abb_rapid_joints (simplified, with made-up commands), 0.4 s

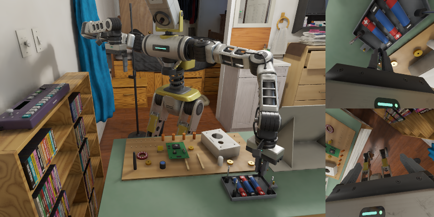R joints 110 41 -85 123 -67 96 -96, 320 -118 327, 0 0 -100, 0 -100 0, 110. L joints 72 84 -104 65 -81 65 -35, 306 635 48, -9 3 -100, -26 -97 0, 12. Torso joints 419. Base. Camera 1013 748 569, -71 -58 -40, -63 78 0
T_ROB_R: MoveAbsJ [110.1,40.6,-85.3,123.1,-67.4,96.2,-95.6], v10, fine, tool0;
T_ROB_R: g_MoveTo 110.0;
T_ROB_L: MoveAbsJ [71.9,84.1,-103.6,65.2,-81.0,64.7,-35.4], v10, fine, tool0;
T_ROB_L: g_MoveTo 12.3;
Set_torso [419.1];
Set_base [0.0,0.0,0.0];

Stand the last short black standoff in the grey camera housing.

T_ROB_L: MoveAbsJ [69.5,82.2,-104.4,63.0,-79.0,61.9,-36.4], v50, fine, tool0;
T_ROB_L: g_MoveTo 22.3;
